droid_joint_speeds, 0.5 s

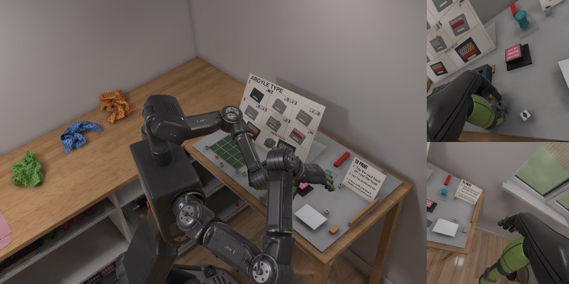R joints 120 71 -75 119 -88 98 -132, 390 -300 394, 0 0 -100, 100 0 0, 96, tips 15 -12 123, 21 106 124, 4 106 125, -13 107 122, -28 104 102. L joints 82 5 -106 99 -126 102 -43, 431 -4 38, 0 0 -100, -77 -63 0, 12, tips 15 -28 124, 15 -65 126, 6 -44 75, -10 -40 66, -21 -39 59. Torso joints 457. Base. Camera -121 -1043 1438, 22 70 -67, 92 -39 -11

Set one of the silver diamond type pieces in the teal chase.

[0.00, 0.00, 0.00, 0.00, 0.00, 0.00, 0.00, 0.00, 0.000, 0.000, 0.000, 0.000, 0.000, 0.000, 0.000, 0.000, 0.000, 0.000, 0.000, 0.000, 0.000, 0.000, 0.000, 0.00, 0.00, 0.00, 0.00, 0.00, 0.00, 0.00, 0.98, 0.000, -0.009, 0.001, 0.003, 0.020, 0.000, 0.000, 0.000, 0.000, 0.000, 0.000, 0.000, 0.000, 0.000, 0.000, 0.000, 0.000, 0.000, 0.000]
